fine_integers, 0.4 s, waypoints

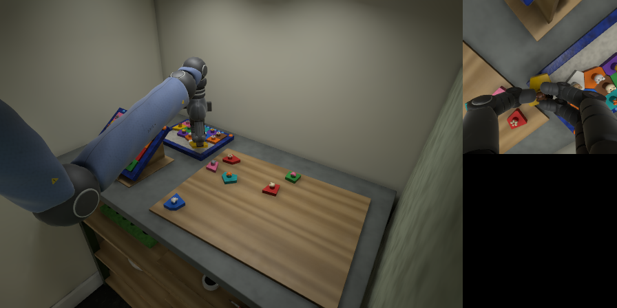R 793 -370 64, -1 -1 -100, 92 39 -1, 4, tips 0 -17 158, 15 10 160, -15 10 160. Base. Camera -20 -671 563, 82 18 -54, 23 -97 2
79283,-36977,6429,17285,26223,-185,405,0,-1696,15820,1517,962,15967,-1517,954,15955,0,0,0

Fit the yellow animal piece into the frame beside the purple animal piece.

85616,-27819,6374,13142,28501,28,0,0,-1430,15704,1517,694,15818,-1517,804,15891,-3,-3,-4
